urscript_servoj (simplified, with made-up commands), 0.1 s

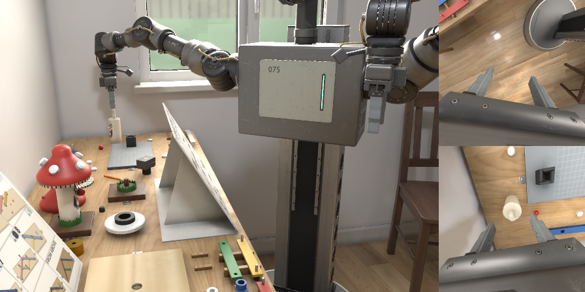R joints 41 118 -107 44 -54 58 80, -106 -870 176, 0 0 -100, 74 67 0, 68. L joints 147 36 -115 130 -69 41 -90, 380 240 314, 0 0 -100, -100 3 0, 72. Torso joints 627. Camera 1247 305 518, -86 -42 -30, -44 90 -1
right: servoj([0.7136, 2.0659, -1.8651, 0.7658, -0.9480, 1.0073, 1.3897])
right: rq_move(97)
left: servoj([2.5571, 0.6347, -2.0050, 2.2761, -1.2010, 0.7093, -1.5643])
left: rq_move(88)
set_torso([0.627])

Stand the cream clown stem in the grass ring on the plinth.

right: servoj([0.7350, 2.0621, -1.8750, 0.7695, -0.9466, 0.9910, 1.3916])
left: servoj([2.5572, 0.6335, -2.0044, 2.2758, -1.2008, 0.7098, -1.5634])
